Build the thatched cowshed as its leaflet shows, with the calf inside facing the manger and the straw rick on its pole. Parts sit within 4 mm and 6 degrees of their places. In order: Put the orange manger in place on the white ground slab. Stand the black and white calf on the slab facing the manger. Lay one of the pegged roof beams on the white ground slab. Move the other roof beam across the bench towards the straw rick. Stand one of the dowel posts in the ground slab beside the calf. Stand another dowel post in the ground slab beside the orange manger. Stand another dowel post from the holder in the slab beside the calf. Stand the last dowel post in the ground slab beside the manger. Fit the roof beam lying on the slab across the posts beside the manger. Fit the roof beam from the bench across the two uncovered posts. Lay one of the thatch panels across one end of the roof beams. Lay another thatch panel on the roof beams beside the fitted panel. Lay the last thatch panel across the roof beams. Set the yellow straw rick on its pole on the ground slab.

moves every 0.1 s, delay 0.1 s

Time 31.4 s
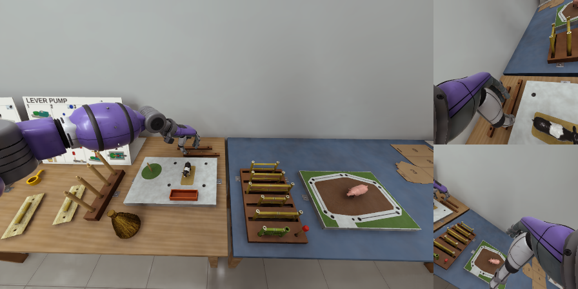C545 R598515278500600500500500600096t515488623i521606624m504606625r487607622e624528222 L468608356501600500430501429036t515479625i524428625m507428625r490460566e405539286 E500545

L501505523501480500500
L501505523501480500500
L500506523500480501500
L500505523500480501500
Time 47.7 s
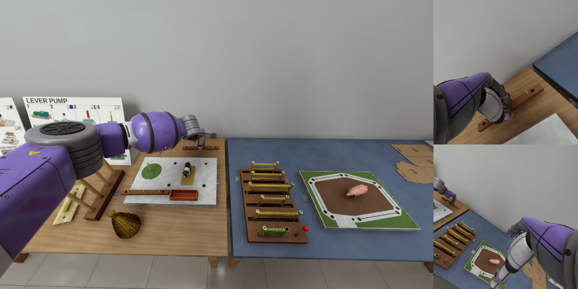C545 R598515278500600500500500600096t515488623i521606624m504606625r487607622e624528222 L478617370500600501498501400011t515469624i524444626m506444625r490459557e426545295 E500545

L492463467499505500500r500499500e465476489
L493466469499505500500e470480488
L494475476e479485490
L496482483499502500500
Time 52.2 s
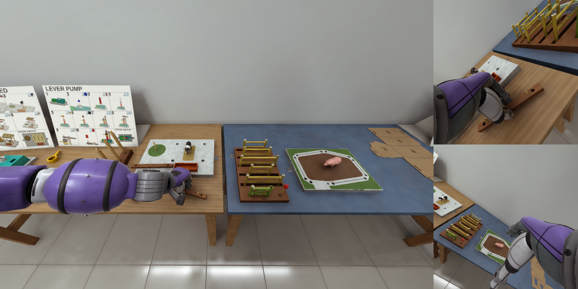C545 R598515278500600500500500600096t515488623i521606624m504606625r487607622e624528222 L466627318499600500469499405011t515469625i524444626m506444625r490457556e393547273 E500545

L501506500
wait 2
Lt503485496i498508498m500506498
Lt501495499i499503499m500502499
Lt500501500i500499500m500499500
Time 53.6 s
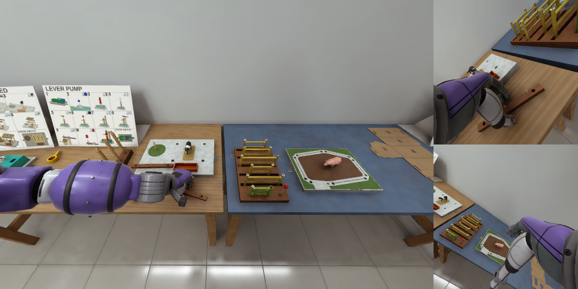C545 R598515278500600500500500600096t515488623i521606624m504606625r487607622e624528222 L467629318498600500469499405036t515481624i525428625m506431625r490459560e394549273 E500545

Lt500496500i500503501
Li500505501r500500502
Lt500498500i500504501
L500499500i500504500
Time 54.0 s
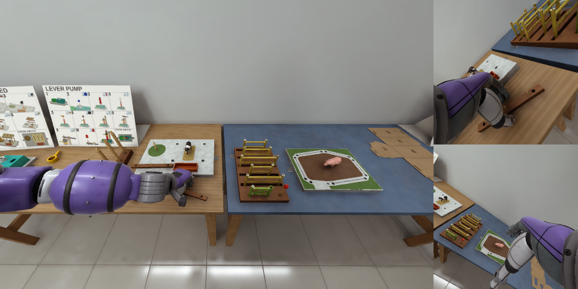C545 R598515278500600500500500600096t515488623i521606624m504606625r487607622e624528222 L467629318498600500469499405038t515480624i524426625m506428625r490460565e394549274 E500545

L500490499
L499479500500501500500
L499468501500503500500i500499500
L497460501500505500500e489474496
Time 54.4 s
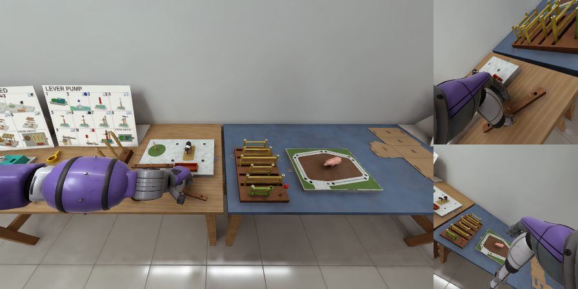C545 R598515278500600500500500600096t515488623i521606624m504606625r487607622e624528222 L466623318498600500469499405036t515479624i524429625m506428625r490460566e393547273 E500545

L491454501500507500500e484467490
L482452502500509499500e480466481
L471456503499510499500
L462463504499510499500
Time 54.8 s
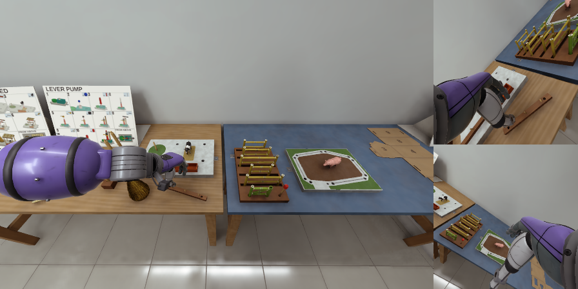C545 R598515278500600500500500600096t515488623i521606624m504606625r487607622e624529222 L461605319498600500458500409036t515479624i524428625m506428625r490460566e387535269 E500545

L454471506499509500500
L450480506500509500500
L447485506500509500500
L446488506500508499500
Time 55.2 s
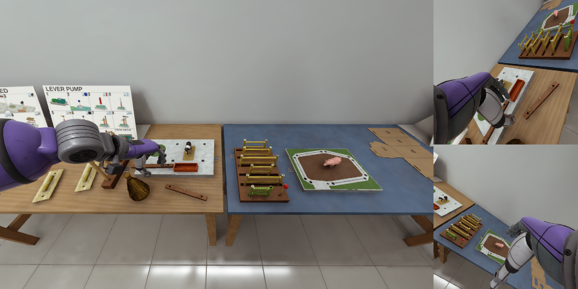C545 R598515278500600500500500600096t515488623i521606624m504606625r487607622e624529222 L442594321499600500447500415036t515479624i524428625m506428625r490460566e377527253 E500545

L446489507500508499500
L447489507499508500500
L447489506499508500500
L446488506500509500500
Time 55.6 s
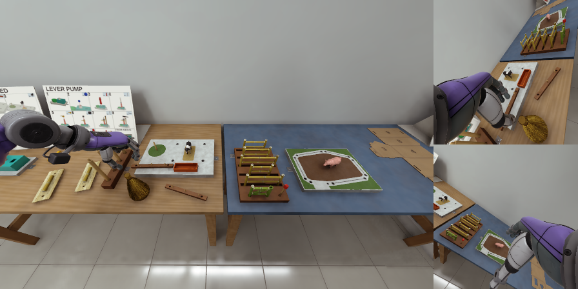C545 R598515278500600500500500600096t515488623i521606624m504606625r487607622e624529222 L420589323500600500438500422036t515479624i524428625m506428625r490460566e374527241 E500545

L447489506500509500500
L448489506500508500500
L450490506500508500500
L455492505500507501500e501495510
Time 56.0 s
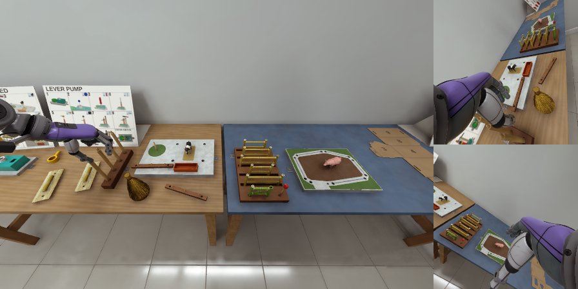C545 R598515278500600500500500600096t515488623i521606624m504606625r487607622e624529222 L398584326501600500429501429036t515479624i524428625m506428625r490460566e373527238 E500545

L467499504500506501500
L481506503500504501500
L491508501
L498503500500501500500
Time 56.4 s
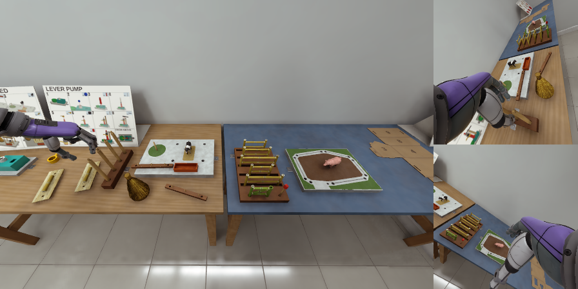C545 R598515278500600500500500600096t515488623i521606624m504606625r487607622e624529222 L386584327500600500424500435036t515479624i524428625m506428625r490460566e374526242 E500545

L500500500
hold
L500501500t500498500i500503500m500503500
L500508500t500496500i500505500m500505500
L500516500t500496500i500505500m500505500
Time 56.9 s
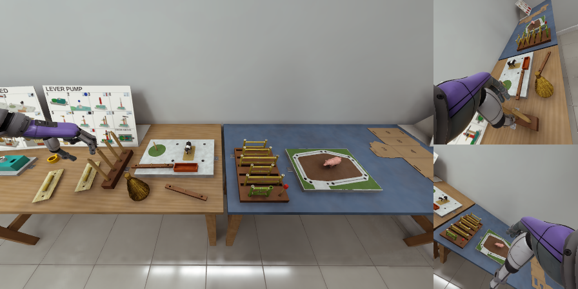C545 R598515278500600500500500600096t515488623i521606624m504606625r487607622e624529222 L386585327501600500424501436035t515479624i524428625m506428625r490460566e374526242 E500545

L501523500499500501500t500496500i500505500m500505500
L501526500t499496500i500505500m500505500
L501523500i500505500m500505500
L500517500t500496500i500505500m500505500
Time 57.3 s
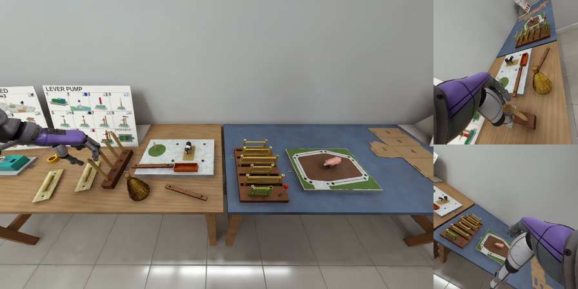C545 R598515278500600500500500600096t515488623i521606624m504606625r487607622e624529222 L386593327500600499424499435024t515474624i524435625m506435625r490460566e374528244 E500545

L500509500t500496500i500505500m500505500
Lt500496500i500506500m500505500
L500500500t500496500i500506500m500505500
Lt500496500i500506500m500505500
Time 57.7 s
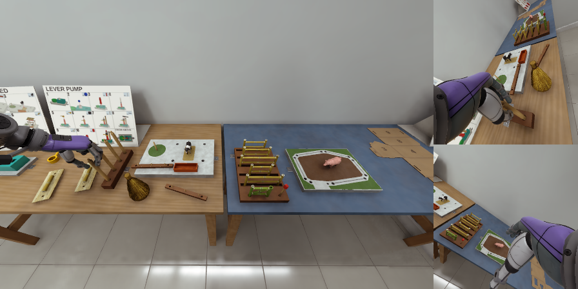C545 R598515278500600500500500600096t515488623i521606624m504606625r487607622e624529222 L386598327500600499424499436014t515470624i524441626m506441626r490460566e375529245 E500545

Lt500496500i500506500m500505500
Lt500499500i499503500m500501500
L500498500t500495498i499502498m500502498
L500491500t501489496i498504497m500504497r500500497
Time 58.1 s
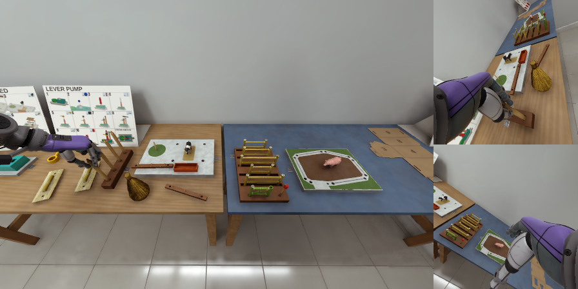C545 R598515278500600500500500600096t515488623i521606624m504606625r487607622e624529222 L386598327500600500424499435006t515467625i524447626m506445626r490460566e375529245 E500545

L500481500
L502471501t501492498i499504499r500500497
L508467504r500500497
L522471513
